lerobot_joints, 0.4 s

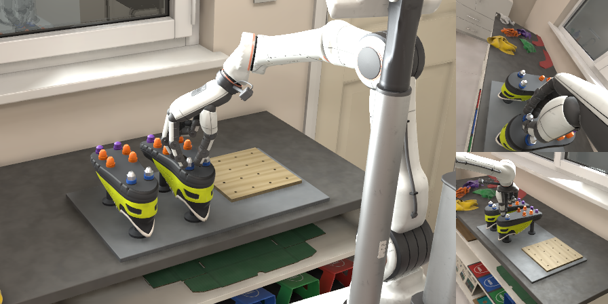R joints -8 6 105 22 62 -91, 570 201 185, 0 1 -100, 45 89 1, 13, tips 21 50 177, 34 83 179, 9 86 178, -14 58 94, -30 56 85. Torso joints 395. Base. Camera -889 861 981, 80 -41 -44, -44 -89 4
{"j1.pos": -8.5, "j2.pos": 5.9, "j3.pos": 104.6, "j4.pos": 22.0, "j5.pos": 61.8, "j6.pos": -90.8, "grip.pos": 10, "thumb_x.pos": 21.3, "thumb_y.pos": 49.8, "thumb_z.pos": 177.0, "index_x.pos": 34.1, "index_y.pos": 82.9, "index_z.pos": 178.9, "middle_x.pos": 9.1, "middle_y.pos": 86.1, "middle_z.pos": 178.2, "ring_x.pos": -13.8, "ring_y.pos": 57.6, "ring_z.pos": 93.8, "little_x.pos": -30.4, "little_y.pos": 55.6, "little_z.pos": 84.7, "t1.pos": 394.7, "forward.pos": 0.0, "left.pos": 0.0, "turn_left.pos": 0.0}

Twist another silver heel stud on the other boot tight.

{"j1.pos": -12.6, "j2.pos": -0.3, "j3.pos": 111.7, "j4.pos": 16.7, "j5.pos": 44.9, "j6.pos": -57.7, "grip.pos": 0, "thumb_x.pos": 24.6, "thumb_y.pos": 78.7, "thumb_z.pos": 166.2, "index_x.pos": 31.5, "index_y.pos": 70.7, "index_z.pos": 172.8, "middle_x.pos": 8.1, "middle_y.pos": 71.0, "middle_z.pos": 171.9, "ring_x.pos": -13.7, "ring_y.pos": 57.6, "ring_z.pos": 87.8, "little_x.pos": -29.2, "little_y.pos": 56.8, "little_z.pos": 78.7, "t1.pos": 394.7, "forward.pos": 0.0, "left.pos": 0.0, "turn_left.pos": 0.0}
